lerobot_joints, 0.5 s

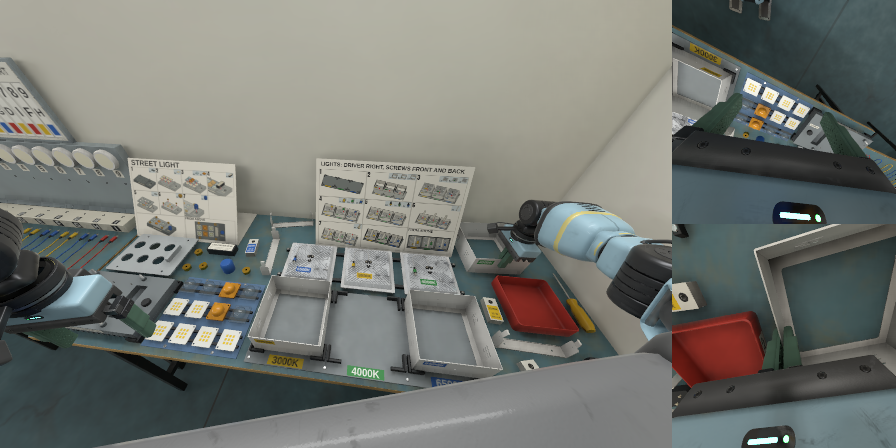R joints 77 53 -84 38 92 -71 -95, 490 -611 55, 0 1 -100, 98 -20 0, 2. L joints 107 78 -91 134 94 -92 56, 311 332 267, 1 0 -100, 1 100 0, 110. Torso joints 506. Base. Head -8 42. Camera 111 -12 638, 74 -10 -67, -14 -99 0
{"right_j1.pos": 76.9, "right_j2.pos": 53.4, "right_j3.pos": -84.3, "right_j4.pos": 38.0, "right_j5.pos": 92.4, "right_j6.pos": -71.0, "right_j7.pos": -94.7, "right_grip.pos": 2, "left_j1.pos": 106.7, "left_j2.pos": 77.7, "left_j3.pos": -91.4, "left_j4.pos": 133.7, "left_j5.pos": 94.1, "left_j6.pos": -92.2, "left_j7.pos": 55.7, "left_grip.pos": 100, "t1.pos": 506.2, "forward.pos": 0.0, "left.pos": 0.0, "turn_left.pos": 0.0, "pan.pos": -8.0, "tilt.pos": 41.9}

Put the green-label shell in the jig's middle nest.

{"right_j1.pos": 82.5, "right_j2.pos": 57.7, "right_j3.pos": -88.7, "right_j4.pos": 45.5, "right_j5.pos": 93.4, "right_j6.pos": -73.4, "right_j7.pos": -91.0, "right_grip.pos": 0, "left_j1.pos": 106.8, "left_j2.pos": 77.9, "left_j3.pos": -91.3, "left_j4.pos": 133.9, "left_j5.pos": 94.2, "left_j6.pos": -92.2, "left_j7.pos": 55.7, "left_grip.pos": 100, "t1.pos": 505.8, "forward.pos": -0.1, "left.pos": 0.2, "turn_left.pos": 0.0, "pan.pos": -8.1, "tilt.pos": 41.8}
